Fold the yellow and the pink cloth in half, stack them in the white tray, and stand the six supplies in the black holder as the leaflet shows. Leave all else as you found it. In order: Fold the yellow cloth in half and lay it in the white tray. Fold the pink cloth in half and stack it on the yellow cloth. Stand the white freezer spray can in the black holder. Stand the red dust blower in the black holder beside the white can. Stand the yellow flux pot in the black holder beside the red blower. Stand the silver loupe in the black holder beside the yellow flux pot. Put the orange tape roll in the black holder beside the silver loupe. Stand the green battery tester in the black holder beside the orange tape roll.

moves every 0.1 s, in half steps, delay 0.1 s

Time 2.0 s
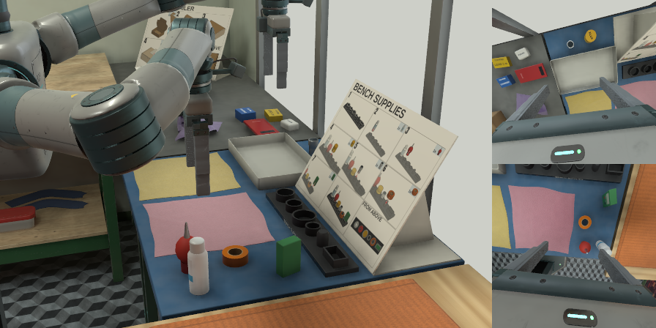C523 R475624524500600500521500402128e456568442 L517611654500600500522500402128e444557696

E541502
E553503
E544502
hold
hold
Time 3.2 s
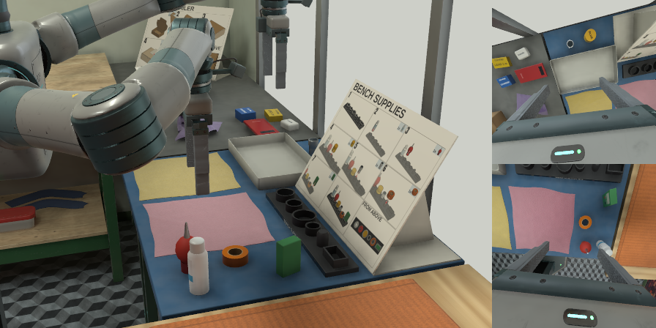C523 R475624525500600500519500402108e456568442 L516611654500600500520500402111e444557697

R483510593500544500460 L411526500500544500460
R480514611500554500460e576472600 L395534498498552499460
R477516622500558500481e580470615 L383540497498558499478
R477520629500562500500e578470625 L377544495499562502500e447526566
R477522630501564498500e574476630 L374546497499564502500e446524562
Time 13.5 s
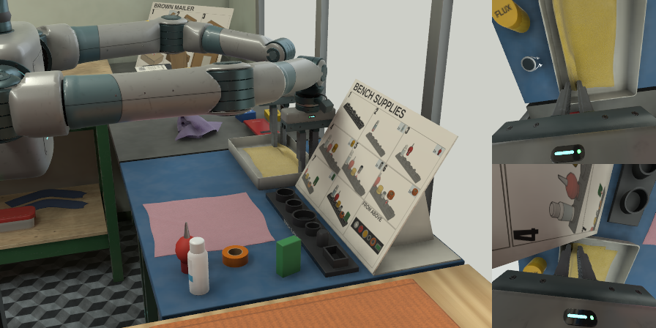C523 R537663619500600500404500472016e488585548 L521663671500600500404500472016e443588705

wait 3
R499498498
hold
hold
R499478498 L499478498
R497456497 L497456497
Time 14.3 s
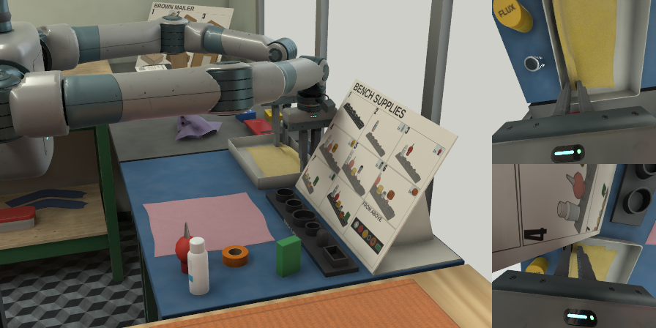C523 R538663619500600500404500472016e488585550 L522663671500600500404500472016e443588704

R488434491 L488436491
R474426482500500500519 L474426482500500500519
R446434462e512450435 L447432465e486460519
R419446447 L421446447
R397468430499502502500 L400466433
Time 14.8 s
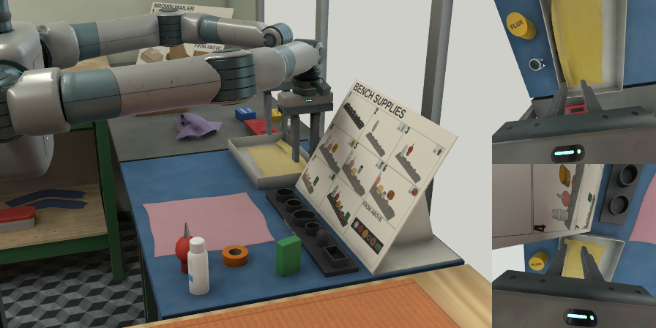C523 R533651616501600500404501472035e489578544 L518651668501600500404500472035e442583706

R382484422 L386484423
R378500415 L383498418499502502500
R381510412501502502500 L384508415e483502518
R388516403 L391514406499502502500e497500503
R396518395 L400516396
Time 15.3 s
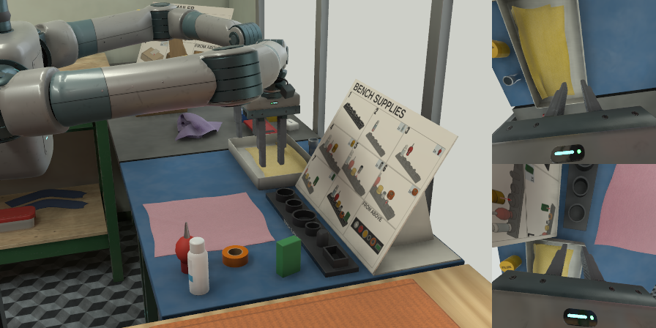C523 R511650601501600500404501473035e491572521 L496650653501600500404501473035e436580712

R407516385499502502500 L411516385499502502500
R417518378e482500385 L420520376
R427518372 L429520373
R435520366 L438518369
R442520364 L445516367
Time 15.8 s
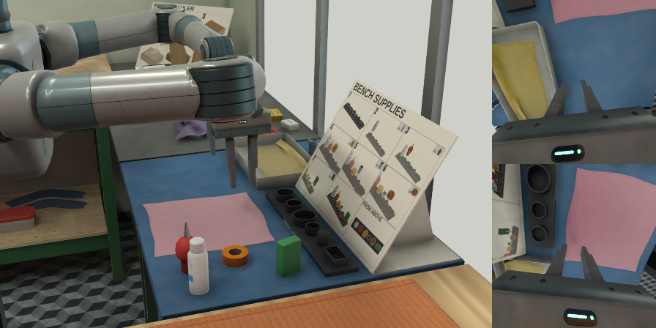C523 R494653578501600500403501474035e488571497 L480653630501600501404501474035e441581707

R448518364499502502500 L450516364498502501500
R453518363e445514369 L456516364
R456516364e437516373 L460516365
R464516372e433514380 L468514373500502500500
R470514384e433514395 L473514385
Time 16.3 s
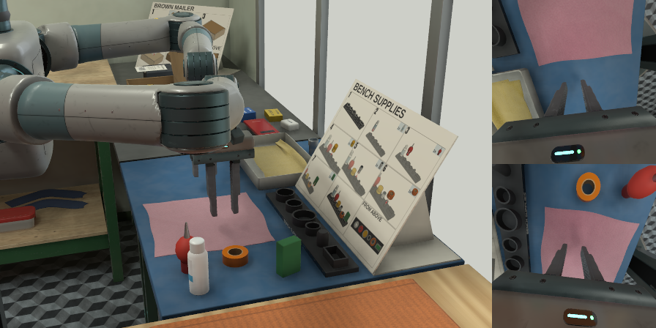C523 R485657551501600501403501475035e479574470 L471657603500600500403500474035e454584688

R478510407 L480512407
R484506431 L484508431
R489502456 L489504456
R492502475 L492502475e508500477
R495500488 L495500488
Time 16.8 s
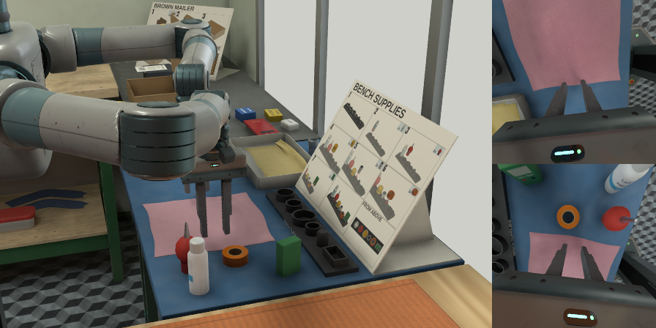C523 R481659534500600501403501475035e467576452 L468659587500600501403500475035e461586671

hold
hold
R498498499500502500500 L498498499
hold
hold
hold
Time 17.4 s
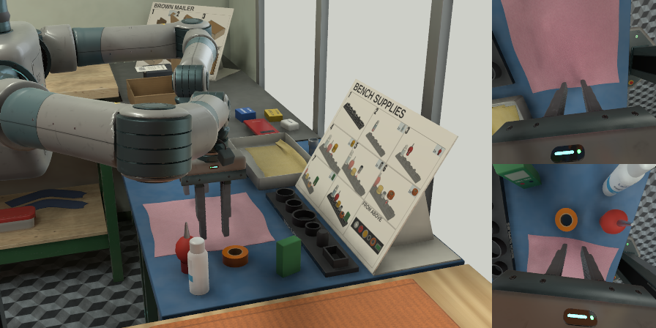C523 R481659533500600500403500475035e466576451 L468659586500600500403500475035e461585670

hold
R496498505 L497498503
L496498505
R496498505
hold
hold
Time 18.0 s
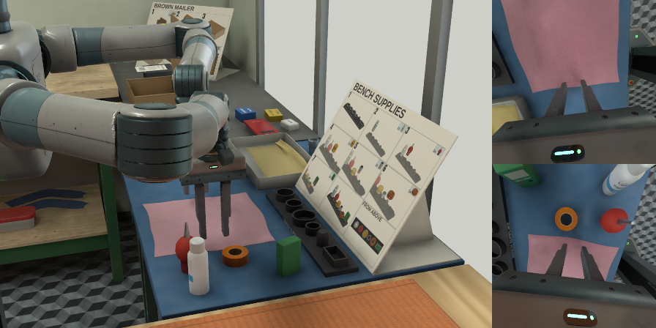C523 R481659533500600500403500476035e466576451 L468659586500600500403500475035e461585670

hold
R499510504 L497512503
R498522506 L496526505
R498532506 L496534505
R498532506 L499534504
R497524503 L499524504
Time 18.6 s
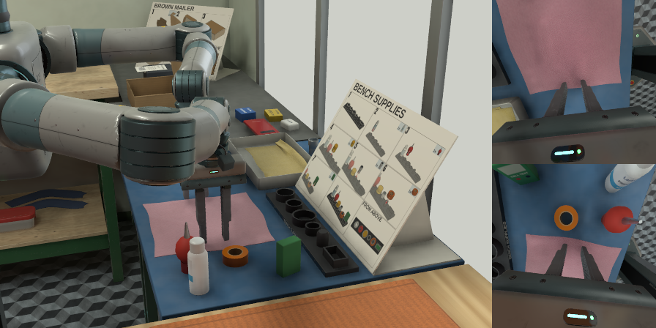C523 R481663534500600500403500476035e467578452 L468663586500600500403500475035e461587670

R498516501 L498516501
L498508501
hold
hold
R498502501500500500490 L498502501500500500490
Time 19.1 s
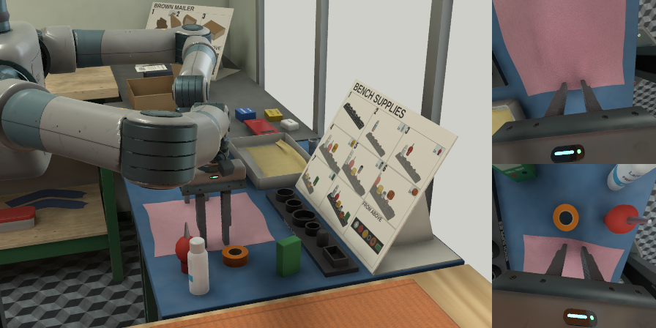C523 R481665534500600500403500476035e468580452 L468665587500600500403500475035e461589670

R498500501500500500490 L498502501500500500490
R498500501500500500490 L499502502498500499490
R498500501500500500490 L499502502498500499490
R498500501500500500490 L498502501500500500493
R498500501500500500492 L498502501500500500492
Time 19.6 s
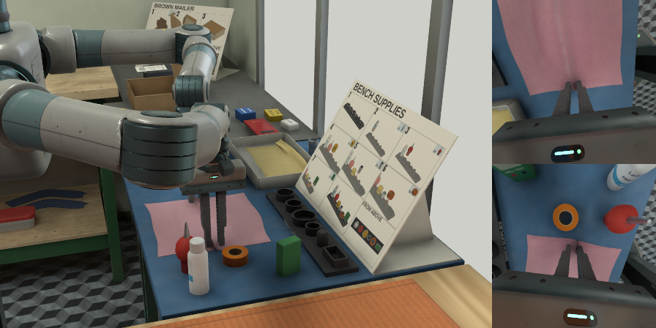C523 R481665534500600500403500476011e468580453 L468665587500600500403500475015e461589671

R499500502500500500494 L498502501500500500495
hold
L498502501500500500495
hold
hold
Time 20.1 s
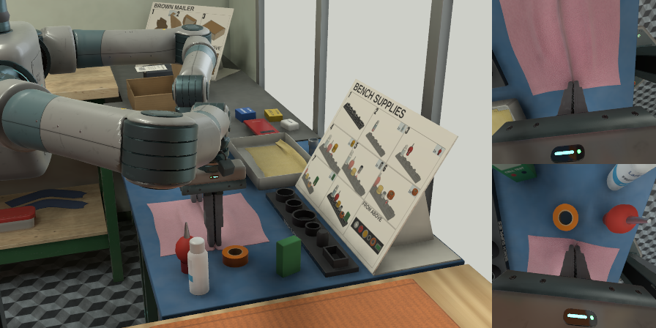C523 R481665534500600500403500476002e468580453 L468665587500600500403500475002e461589671

R499488504 L499488504
R500472506 L500474508
R503448513 L501448513
R503426519e508460517 L503426519
R508404533500498500500e515446529 L506404533
R513390545e521438543 L510392546
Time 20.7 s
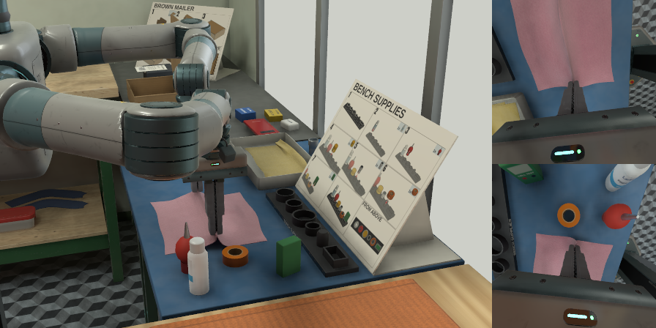C523 R482657536500600500403500475002e468577453 L468657589500600500403500475002e461585673

R520390564e531436560 L518390563
R524396579 L522396579500498500500
R530408595500498500500 L526408594
R534422605 L529422605
R535436613 L533436613502498501500
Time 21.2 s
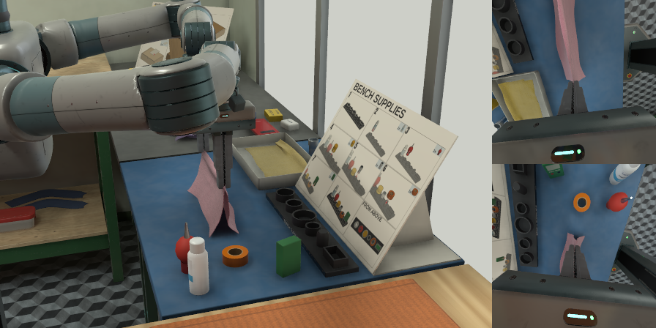C523 R487637550500600500403500474002e474564465 L473637602500600499403500474002e455573684

R538448620500498500500e546462620 L536448620e446478583
R539458625 L537460622502498501500e445486580
R540466625 L536468626e441490581
R540474627501498498500 L538476626500498500500
R542482628 L537482628
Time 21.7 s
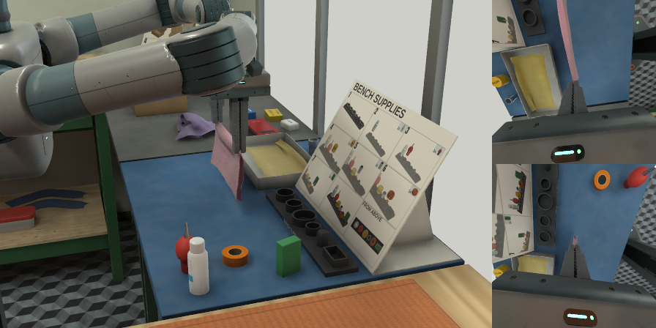C523 R495628574499600500404499473002e483556488 L480628626500600500404500474002e444568701

R541488629501498498500 L537486628
R540492627501498498500 L538492626502498499500
R538496618 L536496618
R533500606 L531498606
R527500584 L525498584
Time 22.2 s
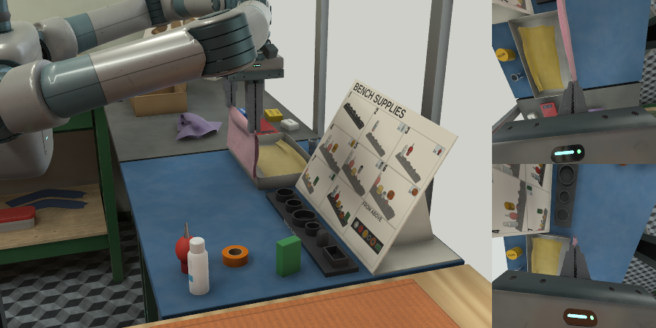C523 R503626600499600499404499472002e488556514 L488626651500600500404500472002e433570713

R520500562 L518498563
R512500539 L512498541
R506500522 L506498522
R504500509 L504498509
hold
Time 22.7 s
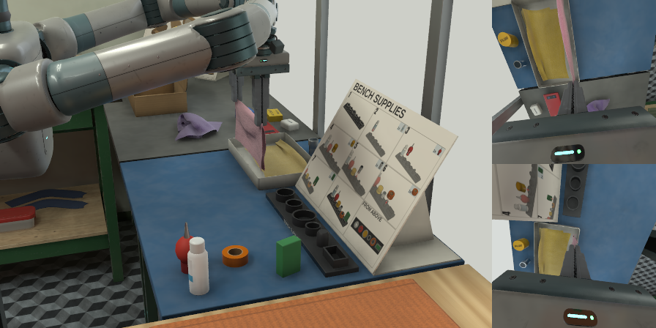C523 R507626610500600500404500472002e488557527 L492626662500600500404500472002e429572718

R500498500
hold
hold
hold
hold
R498498493 L497498495
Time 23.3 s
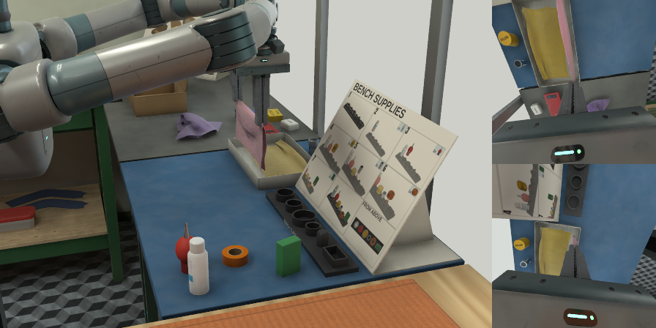C523 R507626611500600500404500472002e488557528 L492626663500600500404500472002e429572718

hold
hold
L499496496
hold
hold
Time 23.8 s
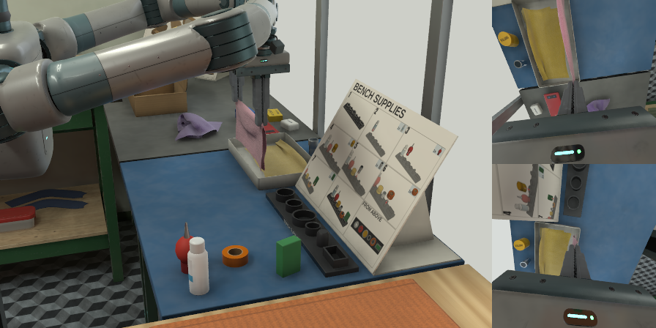C523 R507626610500600500404500472002e488557527 L492626662500600500404500472002e429572718

L499498498
hold
hold
hold
hold
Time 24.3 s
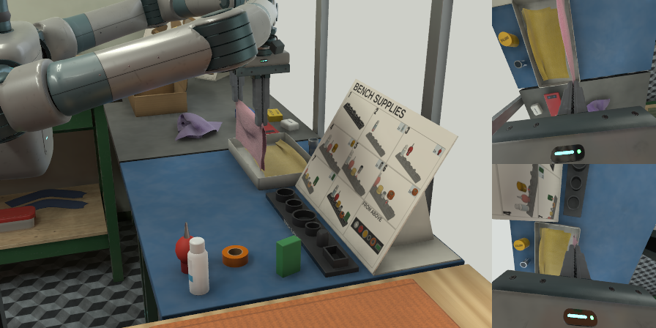C523 R507626610500600500404500472002e488557527 L492626662500600500404500472002e429572718

hold
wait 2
R502516499 L502516499e502504499
R508536500 L508534500
R520558501 L520556503
R531570507 L531570507
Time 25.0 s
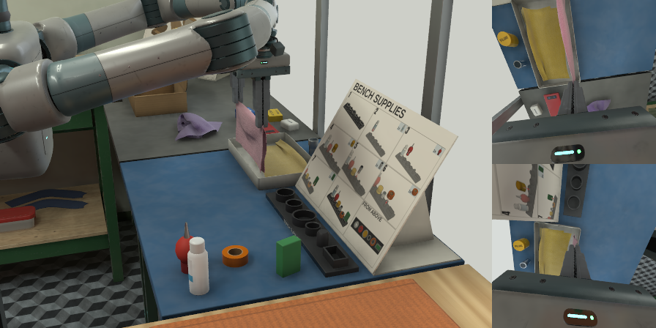C523 R508628611500600500404500472002e488558527 L492628662500600500404500472002e429572718

R543576510 L543574510
R553572512 L552574514
R558568514 L560568516
R564566517 L564566517
R566564518 L566564518501498498500
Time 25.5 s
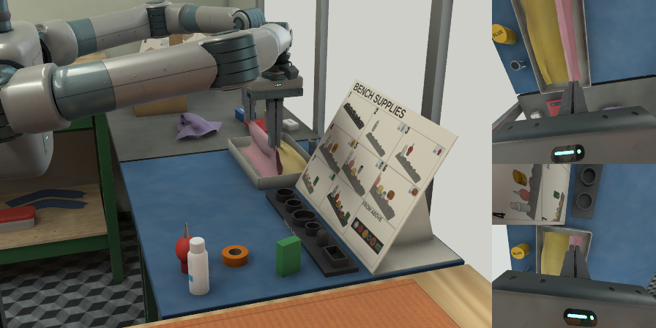C523 R516643613500600500404499472002e490568532 L501643665499600500404499472002e433580715

R566564518 L564562517
R560560514 L560558516e535528464
R555554513 L554554515
R545544510 L544544512501500498500
R537536510 L537536510
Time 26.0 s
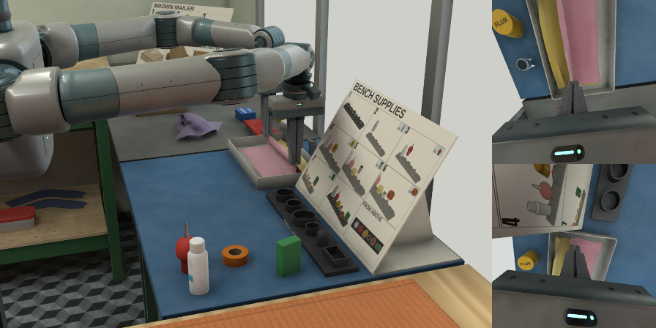C523 R529655617499600500404499472002e490578542 L514655669499600500404499472002e439586709

R529524506 L529522508
R524512504501500498514 L524512504501500498514
R520504503 L522504504
R518502503 L520500503
R512508503 L514508502500500500500
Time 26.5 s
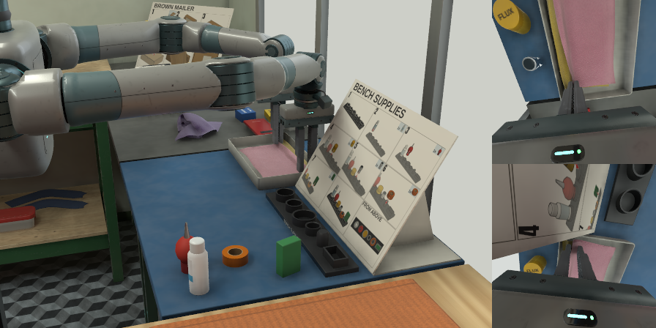C523 R536661618500600500404500472016e488582548 L521661670500600500404500472002e442589705

R508514502 L508514500
R502514499 L502514499
hold
hold
hold
